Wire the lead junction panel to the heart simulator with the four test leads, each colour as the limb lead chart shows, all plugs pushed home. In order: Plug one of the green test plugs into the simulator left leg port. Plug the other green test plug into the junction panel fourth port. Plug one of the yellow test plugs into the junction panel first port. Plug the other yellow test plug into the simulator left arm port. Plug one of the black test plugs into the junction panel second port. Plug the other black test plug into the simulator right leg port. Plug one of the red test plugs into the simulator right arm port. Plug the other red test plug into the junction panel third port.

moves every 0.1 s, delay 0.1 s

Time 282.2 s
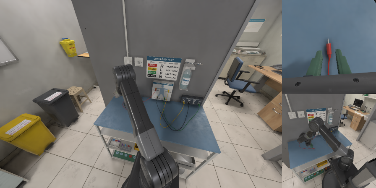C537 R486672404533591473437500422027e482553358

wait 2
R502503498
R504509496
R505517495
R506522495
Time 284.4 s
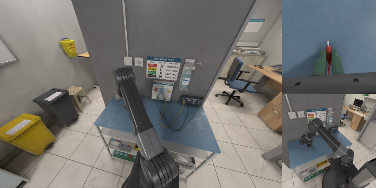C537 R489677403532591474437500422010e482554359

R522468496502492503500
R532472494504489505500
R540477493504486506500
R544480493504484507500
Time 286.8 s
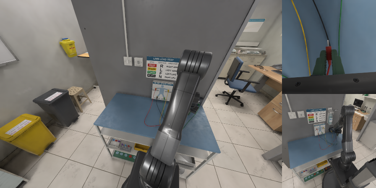C537 R610660392518596522577500436010e555534339

R539505528504482497500
R537506532504482497500
R536507535505483497500
R535507535506483497500
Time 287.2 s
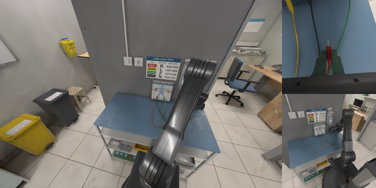C537 R627664406515594532591500458010e567544344

R531508535505485498500
R527510536504488498500
R520513534503492499500
R513514530502496499500
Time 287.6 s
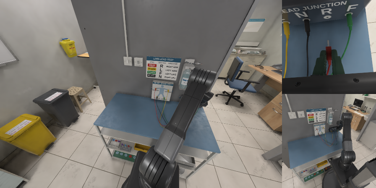C537 R639669422510591540597500476010e576558352

R506510521
R502506513
R500502506501500500500
hold
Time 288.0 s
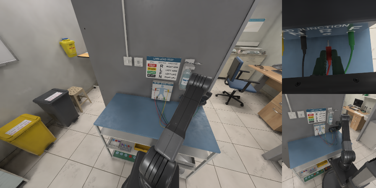C537 R641672428510591541597500477010e578564355

hold
R499498499
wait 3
R498498500
hold
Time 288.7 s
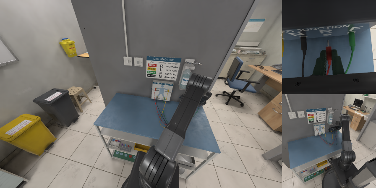C537 R641672428510591541597500477010e578564355

hold
hold
R500499504
R501499508
R501500509
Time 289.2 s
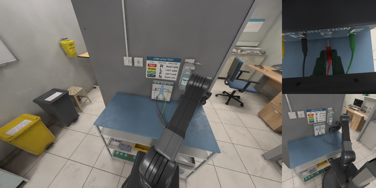C537 R642672430510591541597500477010e578565356

R501499508
R501499508
R502499509
R502499509
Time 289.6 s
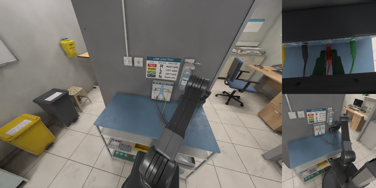C537 R643672434509591540597500477010e578568358

R502499510
hold
hold
R500499502
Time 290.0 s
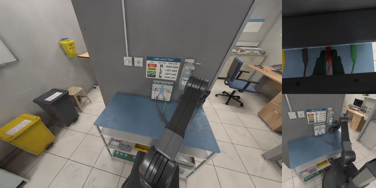C537 R643672435509591540597500477010e578570359

R499499499
hold
R499499499
hold
